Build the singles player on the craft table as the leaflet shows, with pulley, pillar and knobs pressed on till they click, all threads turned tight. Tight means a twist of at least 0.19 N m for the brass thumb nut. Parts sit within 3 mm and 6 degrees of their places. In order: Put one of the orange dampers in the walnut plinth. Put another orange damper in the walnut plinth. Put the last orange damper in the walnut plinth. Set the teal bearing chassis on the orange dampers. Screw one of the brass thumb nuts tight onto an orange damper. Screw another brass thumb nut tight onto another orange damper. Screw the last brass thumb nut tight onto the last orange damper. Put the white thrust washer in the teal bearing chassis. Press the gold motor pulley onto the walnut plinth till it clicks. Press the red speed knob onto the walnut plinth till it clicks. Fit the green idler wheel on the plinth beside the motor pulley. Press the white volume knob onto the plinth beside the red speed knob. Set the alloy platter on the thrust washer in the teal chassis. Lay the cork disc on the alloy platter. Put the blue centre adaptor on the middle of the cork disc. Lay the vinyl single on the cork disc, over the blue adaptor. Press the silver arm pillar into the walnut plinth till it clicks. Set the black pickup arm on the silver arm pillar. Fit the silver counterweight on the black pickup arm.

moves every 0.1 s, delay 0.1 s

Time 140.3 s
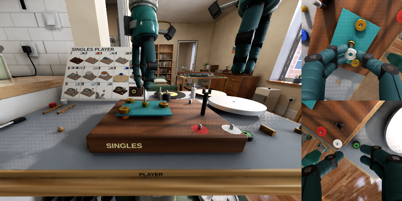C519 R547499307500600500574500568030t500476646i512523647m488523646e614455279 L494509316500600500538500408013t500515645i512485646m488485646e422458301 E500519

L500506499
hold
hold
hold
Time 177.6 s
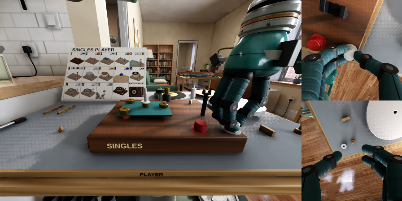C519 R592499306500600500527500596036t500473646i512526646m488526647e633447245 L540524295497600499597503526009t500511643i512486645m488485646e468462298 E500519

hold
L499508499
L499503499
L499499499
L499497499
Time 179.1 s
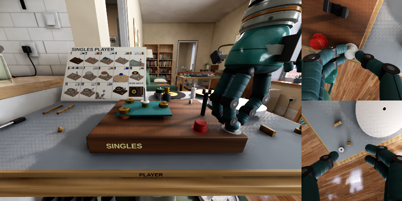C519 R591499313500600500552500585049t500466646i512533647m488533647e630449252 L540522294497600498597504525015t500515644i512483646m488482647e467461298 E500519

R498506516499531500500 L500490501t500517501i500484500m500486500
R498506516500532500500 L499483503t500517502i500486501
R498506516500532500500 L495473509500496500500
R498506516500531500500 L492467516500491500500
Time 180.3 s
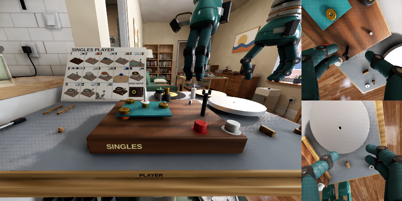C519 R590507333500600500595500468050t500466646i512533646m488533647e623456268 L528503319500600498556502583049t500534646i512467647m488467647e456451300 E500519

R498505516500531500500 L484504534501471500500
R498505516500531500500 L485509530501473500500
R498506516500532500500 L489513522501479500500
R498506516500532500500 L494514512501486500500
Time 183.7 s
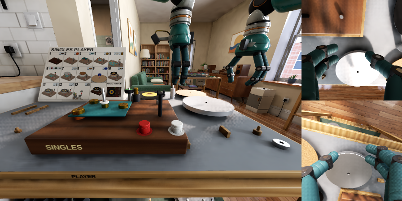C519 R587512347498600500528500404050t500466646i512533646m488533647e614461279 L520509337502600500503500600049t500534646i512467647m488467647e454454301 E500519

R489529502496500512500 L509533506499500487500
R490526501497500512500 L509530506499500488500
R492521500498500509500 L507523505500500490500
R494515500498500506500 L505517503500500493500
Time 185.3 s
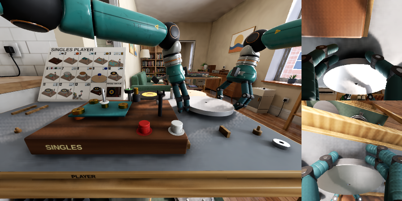C519 R581536347475597493528500404050t500466646i512533646m488533647e613474279 L527534340526597499503500600049t500534646i512467647m488467647e448473302 E500519

R492503499 L508502500
R489502499i500500501 L510501501
R488502498 L510500502
R488502499
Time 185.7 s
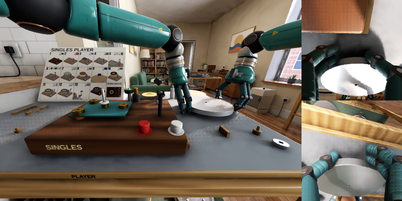C519 R579536347477597493528499404050t500466646i512533646m488535647e613474280 L529536341525597499502500600049t500533645i512467647m488467646e452473302 E500519

L508499499t500502500
Rt500499500m500497500
hold
R489500499t500498500m500496500 L508497498t500503501
R489493499i500501502m500496499 L508489498500500498500m500502501
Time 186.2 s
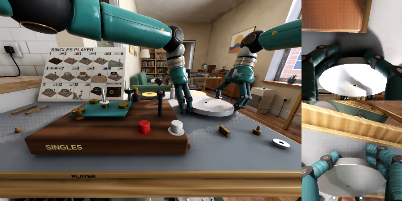C519 R579536346477597493527499404049t500467645i512532646m488535647e613474280 L529536341524597499502500600049t500533645i512467647m488466646e452473302 E500519

R488482499m500495499 L507479498
R487467498t500498500i500501501 L505466498501500498500m500503500
R484458496500500502500t500498500i500500499m500495499 L502457496t500503500
R476458493500500502500i500499499m500495499 L494456494501502498500m500504499
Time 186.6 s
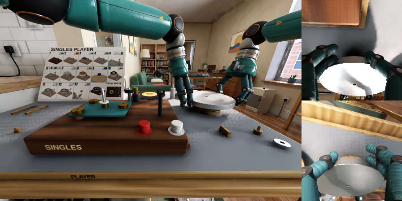C519 R578528346477597493527499404051t500466645i512534648m488535647e613472279 L528527341524597499501500600050t500534646i512467647m488465647e451469302 E500519

R468462489500501502500m500495499 L485460492
R460468486500502502500m500494499 L477468490500503498500m500504499
R455473483500502502500 L472473489500504498500
R453480482500502502500 L469480488500505498500t500501500m500504500
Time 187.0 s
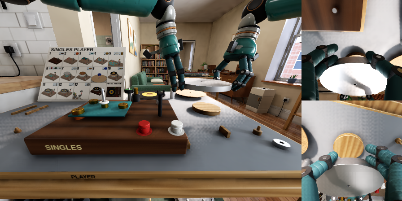C519 R567514342476597494523500403051t500465645i512533647m488534646e614466279 L518513338524597499504500600051t500535646i512467647m488466647e440461303 E500519

R451484481500502502500 L467484488500504498500
R450488481500502502500m500495500 L466487487500504498500
R450488481500502502500 L466487487500504498500
R451488481500503502500t500501500m500495500e486494512 L466488488500504498500m500505499
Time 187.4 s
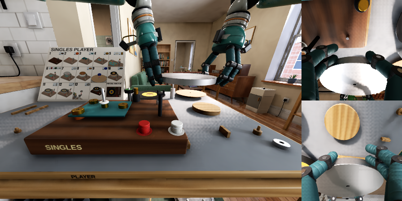C519 R550509335476597496518500402051t500465645i512533647m488533647e612464281 L500508333524597497510500600051t500535645i512467647m488466647e422459301 E500519

R451489480499503502500 L466488488500504498500
R451489480499502502500 L465489487500505499500
R451488481500502502500m500495499 L466488488500504499500m500506499
R451488481501503501500t500502500 L465489488500504498500
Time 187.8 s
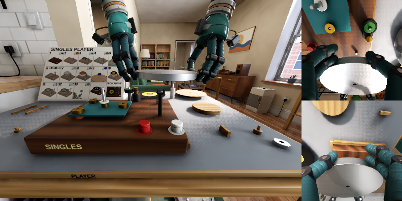C519 R530505327476597496512499401051t500465645i512533647m488533647e604462287 L481504328524597495516501599051t500535645i512467647m488466647e403457294 E500519

R452489481500503501500 L465489487500504498500t500501500
R452489481500502502500 L465489487500504499500
R452489481500502502500 L465490488500504499500e471492477
R452491481500502502500t500502500 L465492488501504498500
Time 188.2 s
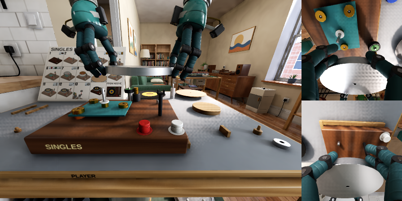C519 R514502321476597498507499400051t500465645i512533647m488533647e596460292 L466501324524597494521501598051t500535645i512467647m488466647e392456287 E500519

R452494481501502502500 L465494488500504498500t500500501m500507500
R455501482501502502500t500503500 L468501489500504499500
R460507484500502502500 L473508490500503499500m500507499
R471513488500501502500 L484514493500502499500
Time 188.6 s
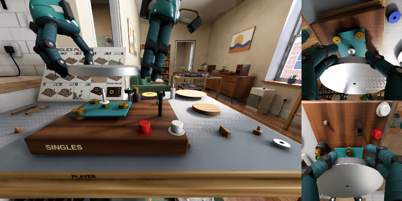C519 R497503315476597499502500400051t500465646i512533647m488533647e584459298 L449501319524597493526500597050t500534646i512467647m488466647e380455276 E500519

R482513493500500502500t500503500 L494514496
R490507497 L502508498500501499500t500501500m500508499
R493501498 L505501499m500509498
R494497499501499502500t500504500 Lt500501499
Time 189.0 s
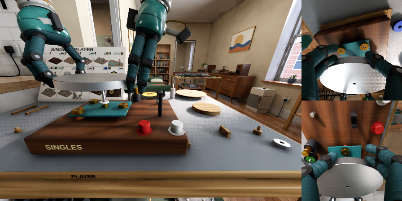C519 R492508312475597499501499400050t500465646i512533647m488533647e579462299 L444506318523597492528501596050t500534646i512467647m488466647e376456271 E500519

hold
Rt500504499 L506499500500500498500
R492499502499499500500 L504504503499500497500
R490502505498499498500 L502508506498500496500m500509498
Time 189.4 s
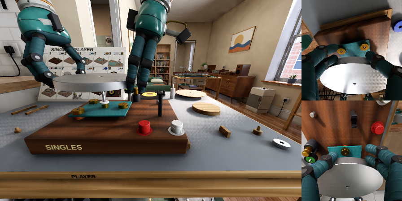C519 R492509313476597499500499400050t500466646i512533647m488533647e578463300 L444508318524597492528501596051t500535645i512467647m488466647e376457272 E500519

R490503504 L503508505499500496500
R493503501 L505505501
R494502499 L506503499m500509499
R494502498 L507503499
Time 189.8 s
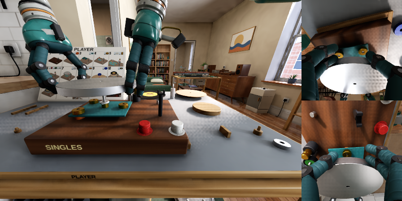C519 R491512314478598497500497400050t500466646i512533647m488533647e576463300 L443511319527596490528502596051t500535645i512467647m488467646e375459271 E500519

R494500499 Lt500499500m500509499
hold
Rt500504499
hold
R494497499 L506498499t500499501
R494502499 L506503500m500510499
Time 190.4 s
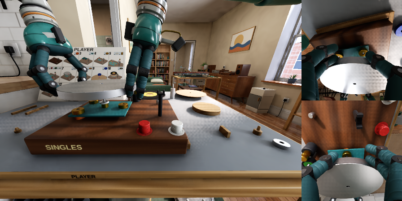C519 R491513314478598497500497400050t500466645i512533647m488533647e576464300 L443512319526596490528502596050t500534645i512467647m488466647e376459271 E500519

R494508499 L506509500
R494511499m500494499 L507512499m500510498
R494511499 L507512499m500511498
R494508499 L507509500
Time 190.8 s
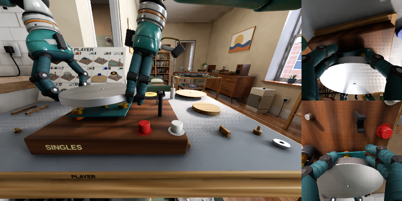C519 R491517314479598497500497400050t500466645i512533647m488533647e576466300 L443516319526596490528502596050t500534646i512467647m488466647e375461271 E500519

R494506499 L506507499t500499499
R493503499 L506504499
R494501499 L506502500
R499499498 L502499501m500511498
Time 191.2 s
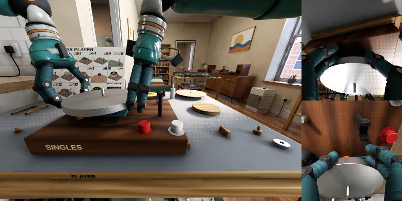C519 R491521314479598497500497400050t500466645i512533647m488533647e576469300 L443521319526596491528502596050t500534645i512467647m488467647e375462272 E500519

R503498498 L497499501
R507496498m500495499 L493497501500499499500m500510498
R509494498t500501500m500499500 L491495502m500506498
R507496499t500499501m500504501 L493496501t500501500m500498500
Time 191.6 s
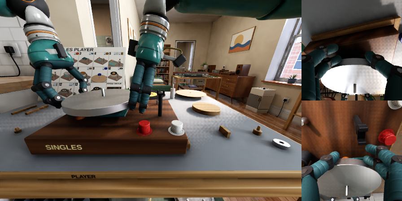C519 R493520313477597497501498400044t500469645i512533647m488528646e578469300 L441520320528596491528501596046t500534645i512467647m488475645e374462271 E500519

R503498500t500497501 Lm500492501
Rm500504501 Lm500491502
Rt500498500m500502500
hold
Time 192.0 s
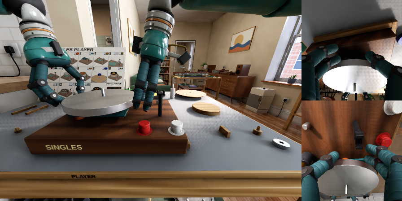C519 R495519313477597497501498400048t500467646i512533647m488532647e580468299 L440519320528596491528501596048t500534645i512467647m488470646e374462270 E500519

hold
hold
R500499501
hold
hold
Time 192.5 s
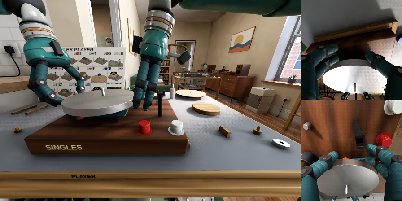C519 R495519313477597497501498400050t500466646i512533647m488533647e580468299 L440519320528596491528501596050t500534645i512467647m488468647e374462270 E500519

hold
R501490500t500492500i500508500m500508500 L501490499
R504480500t500483500i500517500m500517500 L503479496500500501500e501489500
R513474500500500498500t500476500i500524500m500524500 L509471488502500507500e504483503
R524474500501500496500t500474500i500527500m500527500e514479495 L515469480504500513500e509481506
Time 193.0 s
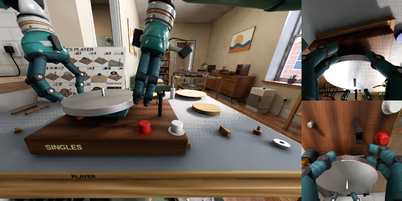C519 R495515314477597497501498400063t500459646i512539647m488539647e581466299 L440515319527596491528501596050t500534645i512467647m488468647e374460270 E500519

R534477501501500494500t500476500i500523500m500523500 L517471477505500515500
R541483501501500492500t500485500i500518499m500518499 L517476477505500514500
R543491501501501491500t500490499 L513483481504500512500
R541492502501501491500 L509487487502500508500
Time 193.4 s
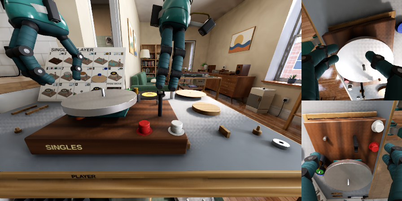C519 R511505314487599499501499400126t500428646i512572647m488571647e591457295 L447502309506600499527500596050t500534645i512467647m488468647e380451275 E500519

R537494502500500492500 L505493493501500504500
R532495501500500493500
R524497501501500495500
R517497501501500496500
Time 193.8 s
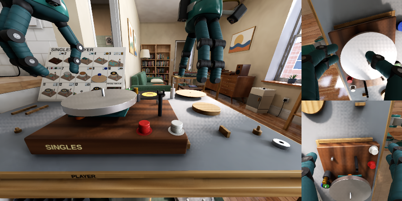C519 R527502314498600499500499400126t500425645i512574647m488574646e598454290 L449499307500600501527499596050t500534645i512467647m488468647e381450276 E500519

R509499501
R503500500
hold
hold
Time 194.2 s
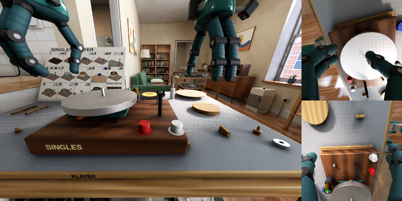C519 R531502314500600500500500400126t500424645i512574647m488574646e600454289 L449499307500600500527500596050t500534645i512467647m488468647e381450276 E500519

B500500503
B500501513
B500501528
B500501543
B501502555
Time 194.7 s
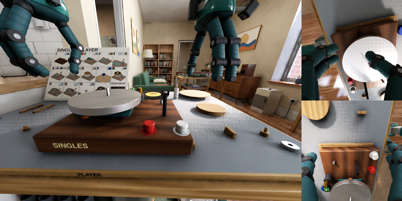C519 R531502314500600500500500400126t500424645i512574647m488574646e598454291 L449499307500600500527500596050t500534645i512467647m488468647e380450274 E500519

B501502563
B500502570
B500502572
B500503572
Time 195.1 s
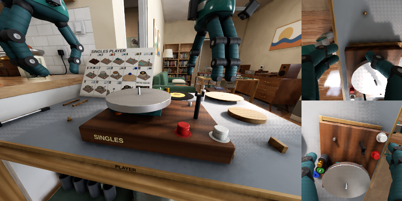C519 R531502314500600500500500400126t500424645i512574647m488574646e600454289 L449499307500600500527500596050t500534645i512467647m488468647e381450276 E500519

B501503569
B501502563
B500501553
L501500500 B500501541
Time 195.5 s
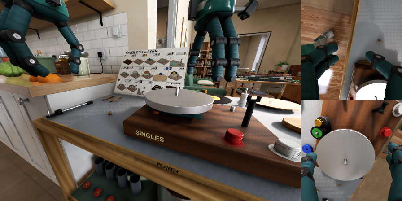C519 R531502314500600500500500400126t500424645i512574647m488574646e600454289 L449499307501600500527500596050t500534645i512467647m488468647e381450276 E500519

B500501527
B500501513
hold
hold
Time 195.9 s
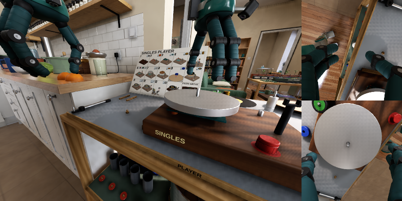C519 R531502314500600500500500400126t500424645i512574647m488574646e600454289 L449499307501600500527500596050t500534645i512467647m488468647e381450276 E500519

R502500503 B500500500
R503502506
R503508507
R503512507
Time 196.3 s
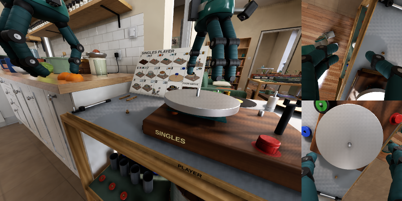C519 R531502315500600500500500400126t500425645i512574647m488574646e600454289 L449499307500600500527500596050t500534645i512467647m488468647e381450276 E500519

R502509504
hold
hold
R500500500
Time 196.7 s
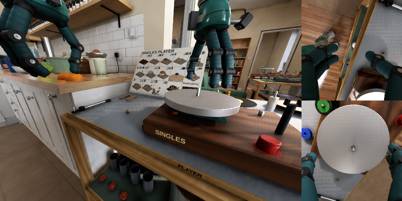C519 R532505317500600500500500400126t500425645i512574647m488574646e600456289 L449499307500600500527500596050t500534645i512467647m488468647e381450276 E500519

R502499500
R508497502
R517495504
R531499507
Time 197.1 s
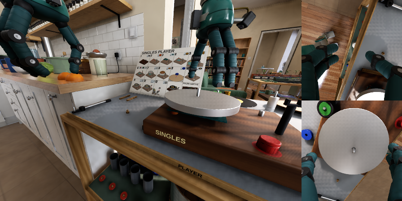C519 R535505318500600500500500400126t500425645i512574647m488574646e601455289 L449499307500600500527500596050t500534645i512467647m488468647e381450276 E500519

R543506509
R549510511
R550511511
R551511511
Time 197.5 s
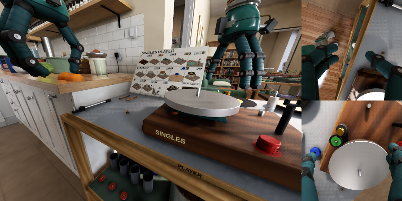C519 R553507321500600500500500400126t500425645i512574647m488574646e612456280 L449499307500600500527500596050t500534645i512467647m488468647e381450276 E500519

R551512511500500500500
R550512512e519497476
R551512512
R551511512
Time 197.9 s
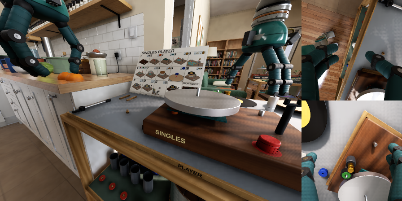C519 R576512326500600500500500400126t500425645i512574647m488574646e622456269 L449499307500600500527500596050t500534645i512467647m488468647e381450276 E500519

R551511512501500500500
R551512512
R551512512
R551511511500500500500
